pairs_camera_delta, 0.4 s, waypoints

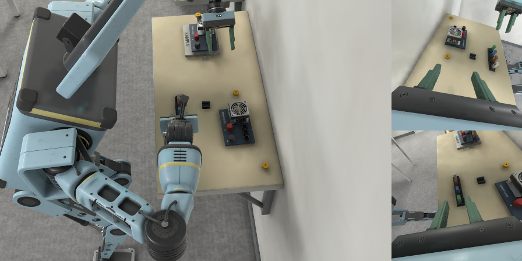R -53 -44 1459, -4 -27 96, 100 -7 3, 36. L 91 -291 1609, 12 99 1, -99 12 -5, 68. Base. Camera 1272, -3 -57 -82

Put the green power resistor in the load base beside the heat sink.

R: position x=-1 y=-8 z=+18 rotation rx=+0.1 ry=+0.1 rz=+0.1 | L: position x=+0 y=+0 z=+0 | base forward=+0 left=+0 turn_left=+0.0
